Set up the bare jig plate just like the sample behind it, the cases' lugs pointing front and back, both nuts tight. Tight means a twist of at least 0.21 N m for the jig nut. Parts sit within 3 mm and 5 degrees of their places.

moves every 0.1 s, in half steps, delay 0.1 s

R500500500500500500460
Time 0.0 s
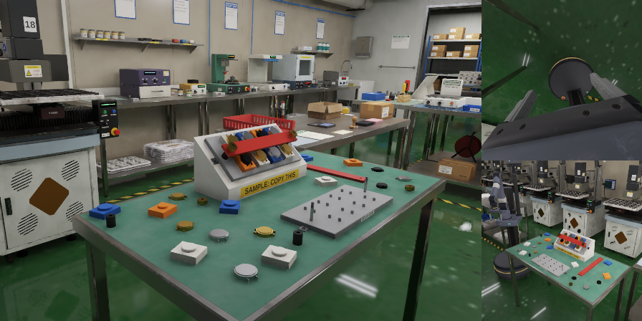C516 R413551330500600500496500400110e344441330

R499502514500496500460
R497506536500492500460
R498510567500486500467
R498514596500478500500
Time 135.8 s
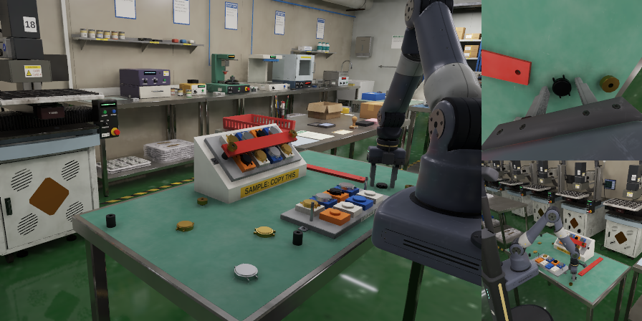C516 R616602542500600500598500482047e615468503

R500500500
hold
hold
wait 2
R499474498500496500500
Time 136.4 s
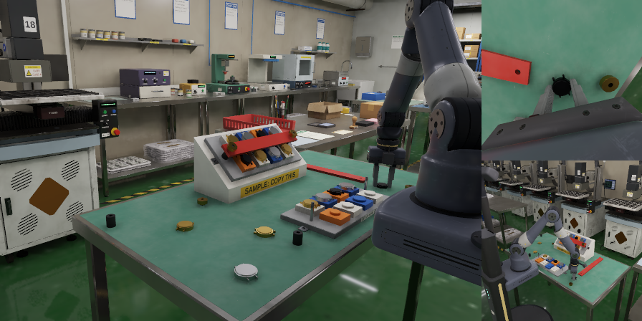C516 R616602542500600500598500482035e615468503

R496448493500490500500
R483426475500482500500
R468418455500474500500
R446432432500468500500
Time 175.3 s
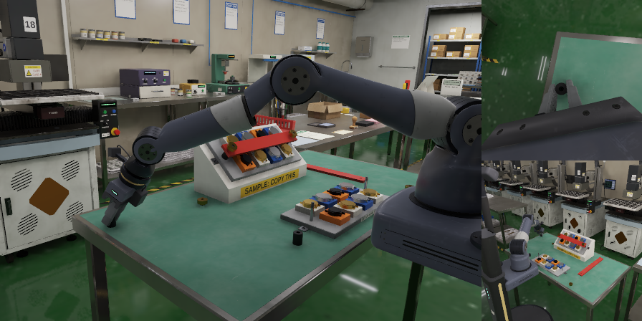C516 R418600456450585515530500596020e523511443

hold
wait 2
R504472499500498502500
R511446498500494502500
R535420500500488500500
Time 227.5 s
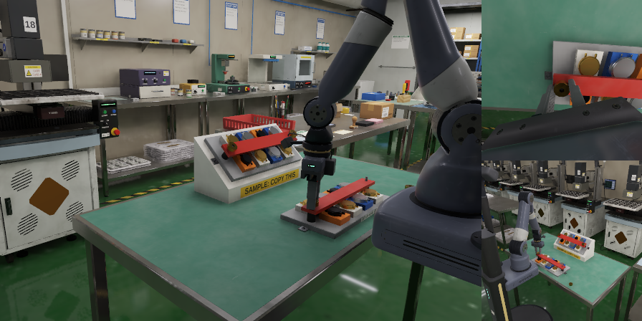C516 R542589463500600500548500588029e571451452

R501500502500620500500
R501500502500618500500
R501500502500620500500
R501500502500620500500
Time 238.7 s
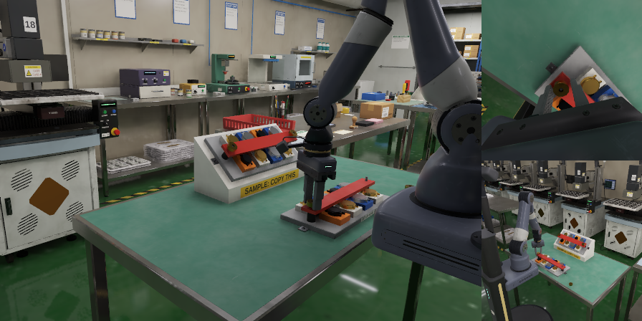C516 R541589463500600500455500589036e571451452

R502500500500464500481
R502498500500486500500
hold
R500498502502500500500
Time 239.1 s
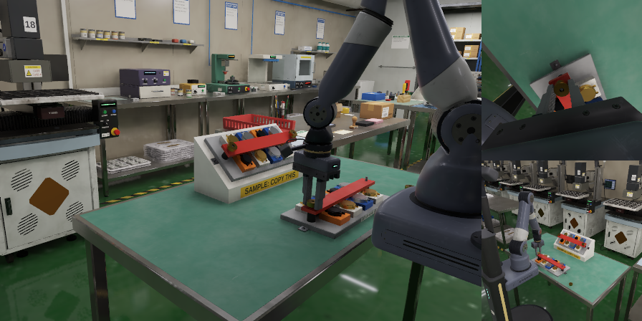C516 R542589463500600500441500580027e571451452

hold
hold
R500498502500532500500
R501498502500564500500
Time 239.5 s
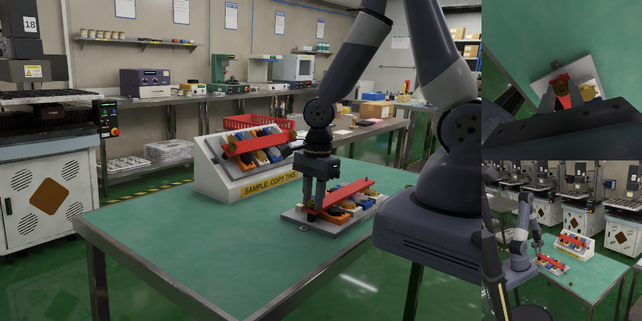C516 R542589463500600500442500582027e571451452

R501498502500582500500
R501498502500590500500
R501498502500596500500
R501498502500598500500
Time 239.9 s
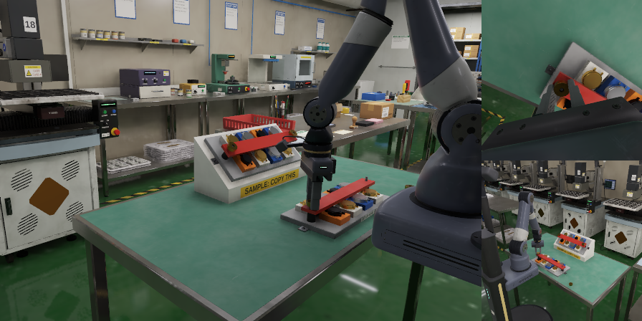C516 R542589463500600500500500600027e571451452

R501498502500598500500
R501498502500598500500
R501498502500596500500
R503498503500594500500
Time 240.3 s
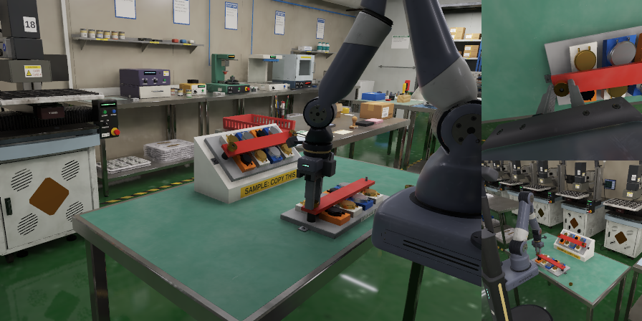C516 R542589463500600500566500576027e571451453

R503498503500584500500
R503498503500572500500
R503498503500558500500
R503498503500546500500
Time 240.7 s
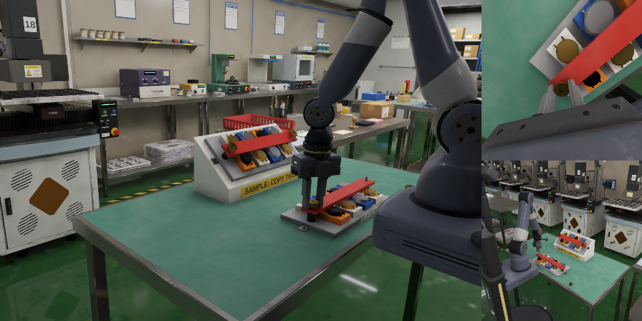C516 R542589463500600500596500528027e571451453

R503498503500540500500
R503498503500538500500
R503498503500538500500
R504498501500540500500
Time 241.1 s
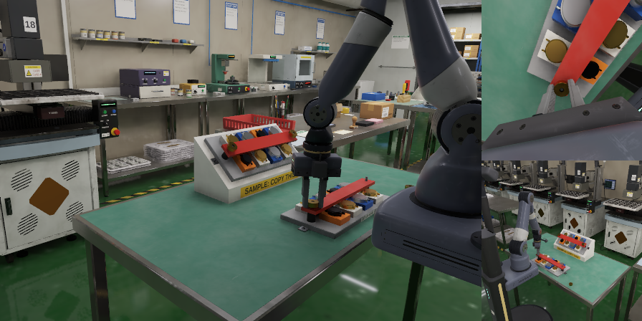C516 R542589463500600500600500499027e571451453

R504498501500538500500
R504498501500538500500
R504498501500540500500
R504498501500538500500
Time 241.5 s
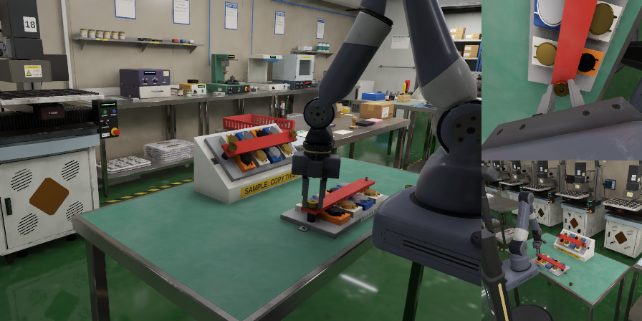C516 R542589463500600500596500472027e571451453

R502500500500496500500
R502500500500482500500
hold
hold
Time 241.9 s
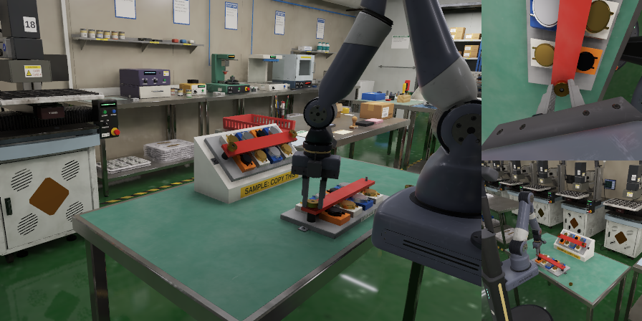C516 R542589463500600500595500470027e571451453

hold
R502498500500514500500
R504498501500524500500
R504498501500520500500
hold
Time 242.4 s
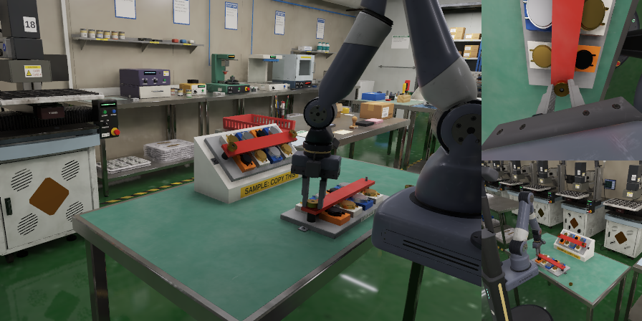C516 R542589463500600500592500460027e571451452

hold
R502500500500500500500
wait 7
R502500500500500500510
R502500500500500500509
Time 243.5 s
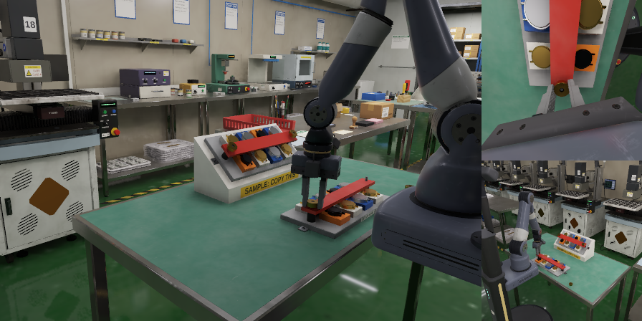C516 R542589463500600500591500459027e571451453

hold
hold
hold
R502486500
R503466503500500500509
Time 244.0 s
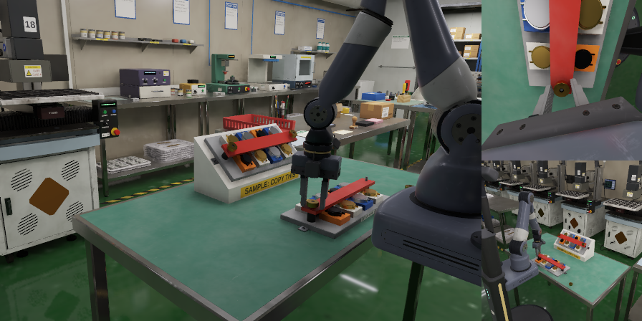C516 R542590463500600500591500459036e571451453

R520460513500492500500
R542464531500478500500
R568476551500466500500
R587488566500456500500
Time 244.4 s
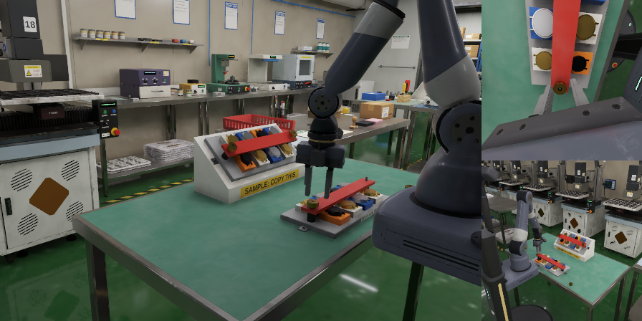C516 R546582466500600500594500466036e580447451

R598496573500452500500
R601498576500450498500
R601500576502450499500
R601500576502450499500
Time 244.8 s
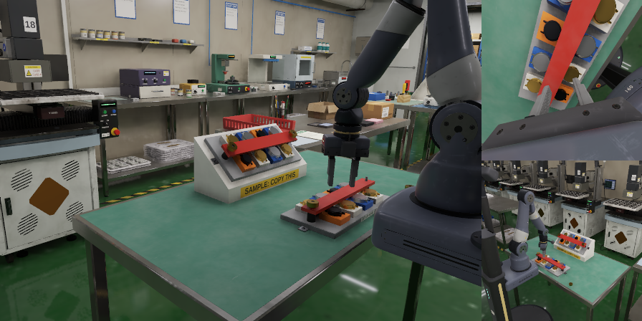C516 R565581481499600499600501500045e592445457

R601500576502450499500
R601500576500450498500
R601500576500450498500
R599500575502450499500
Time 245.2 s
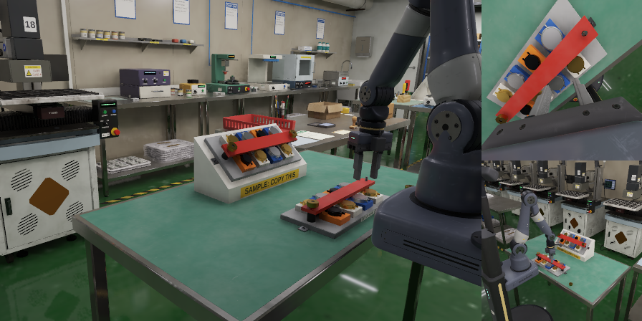C516 R587581498499600499593501536045e601445464

R599500575502450499500
R603500578501450496500
R599502575501452496500
R599506575502450499500
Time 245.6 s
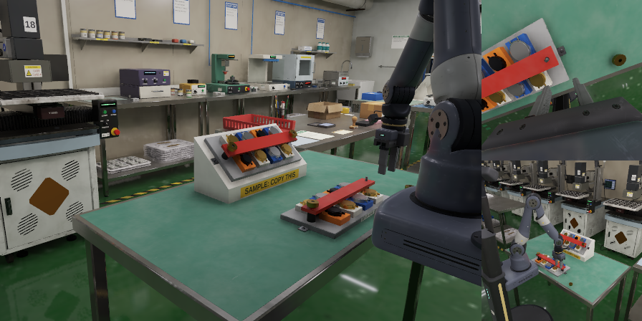C516 R608581514499600500574501568045e611448473

R599512575502450499500
R598520573500452498500
R577532557500458498500
R550544539500468498500
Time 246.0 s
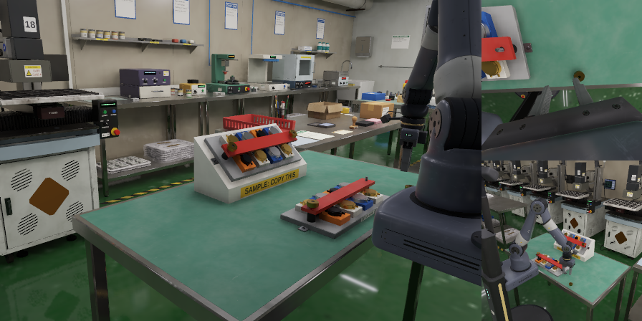C516 R629583530499600500545501589045e621453483

R524542520500480498500
R508534508
R502522500
R500510500
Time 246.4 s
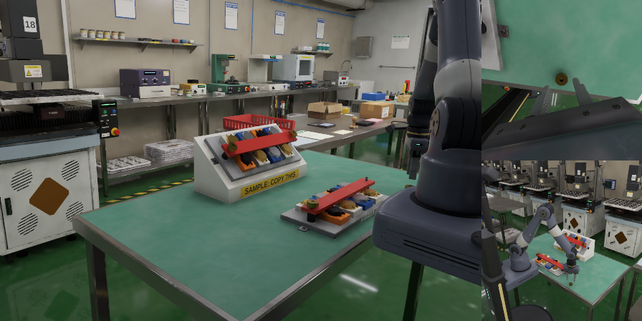C516 R636592535500600499530501595045e626460492

hold
hold
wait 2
R499500498
R497502497
